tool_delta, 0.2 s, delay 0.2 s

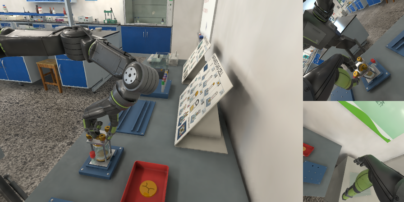R -297 44 41, 0 100 0, 90 0 -44, 96, tips 15 -12 123, 21 106 124, 4 106 125, -13 107 122, -28 104 102. L -140 331 401, -12 99 -8, 95 9 -29, 25, tips 15 -27 124, 24 -67 125, 6 -66 125, -10 -40 66, -21 -39 59. Base. Camera 467, 1 48 88, 100 -1 0

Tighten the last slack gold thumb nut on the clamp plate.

R499500500 L511487459495496449524t500516500i500483500m500483500r500500500l500501500 B500500500
